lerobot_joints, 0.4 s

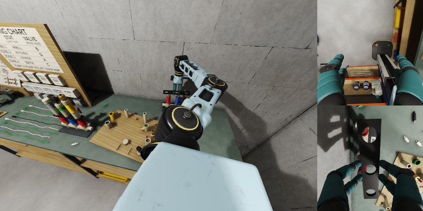R joints 105 120 -97 66 -99 94 26, 118 -746 202, 1 2 -100, -17 98 2, 36, tips 18 -26 130, 19 26 130, -19 27 131, -19 -26 131. L joints 133 77 -95 134 -57 109 -28, 291 259 396, 0 0 -100, 0 -100 0, 112, tips 19 66 131, 19 -66 131, -19 -66 131, -19 66 131. Torso joints 777. Base. Head -74 43. Camera 73 -82 663, 20 -71 -68, -96 -27 0
{"right_j1.pos": 105.3, "right_j2.pos": 120.3, "right_j3.pos": -96.5, "right_j4.pos": 66.1, "right_j5.pos": -98.8, "right_j6.pos": 93.7, "right_j7.pos": 26.0, "right_grip.pos": 33, "right_thumb_x.pos": 18.3, "right_thumb_y.pos": -26.1, "right_thumb_z.pos": 130.4, "right_index_x.pos": 18.6, "right_index_y.pos": 26.5, "right_index_z.pos": 130.5, "right_middle_x.pos": -18.6, "right_middle_y.pos": 26.9, "right_middle_z.pos": 130.5, "right_ring_x.pos": -18.6, "right_ring_y.pos": -25.7, "right_ring_z.pos": 130.6, "left_j1.pos": 132.9, "left_j2.pos": 77.5, "left_j3.pos": -95.2, "left_j4.pos": 133.8, "left_j5.pos": -56.7, "left_j6.pos": 109.0, "left_j7.pos": -28.2, "left_grip.pos": 100, "left_thumb_x.pos": 18.6, "left_thumb_y.pos": 66.1, "left_thumb_z.pos": 131.0, "left_index_x.pos": 18.6, "left_index_y.pos": -66.1, "left_index_z.pos": 131.0, "left_middle_x.pos": -18.6, "left_middle_y.pos": -66.1, "left_middle_z.pos": 131.0, "left_ring_x.pos": -18.6, "left_ring_y.pos": 66.1, "left_ring_z.pos": 131.0, "t1.pos": 776.8, "forward.pos": 0.0, "left.pos": 0.0, "turn_left.pos": 0.0, "pan.pos": -74.5, "tilt.pos": 42.8}

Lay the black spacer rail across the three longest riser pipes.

{"right_j1.pos": 106.2, "right_j2.pos": 115.7, "right_j3.pos": -99.3, "right_j4.pos": 53.5, "right_j5.pos": -98.5, "right_j6.pos": 90.5, "right_j7.pos": 23.2, "right_grip.pos": 20, "right_thumb_x.pos": 18.3, "right_thumb_y.pos": -16.5, "right_thumb_z.pos": 128.1, "right_index_x.pos": 18.6, "right_index_y.pos": 10.0, "right_index_z.pos": 125.9, "right_middle_x.pos": -18.6, "right_middle_y.pos": 10.7, "right_middle_z.pos": 126.0, "right_ring_x.pos": -18.6, "right_ring_y.pos": -10.6, "right_ring_z.pos": 126.5, "left_j1.pos": 132.9, "left_j2.pos": 77.5, "left_j3.pos": -95.2, "left_j4.pos": 133.8, "left_j5.pos": -56.7, "left_j6.pos": 109.1, "left_j7.pos": -28.3, "left_grip.pos": 100, "left_thumb_x.pos": 18.6, "left_thumb_y.pos": 66.1, "left_thumb_z.pos": 131.0, "left_index_x.pos": 18.6, "left_index_y.pos": -66.1, "left_index_z.pos": 131.0, "left_middle_x.pos": -18.6, "left_middle_y.pos": -66.1, "left_middle_z.pos": 131.0, "left_ring_x.pos": -18.6, "left_ring_y.pos": 66.1, "left_ring_z.pos": 131.0, "t1.pos": 776.5, "forward.pos": -0.1, "left.pos": 0.0, "turn_left.pos": 0.0, "pan.pos": -74.3, "tilt.pos": 42.8}
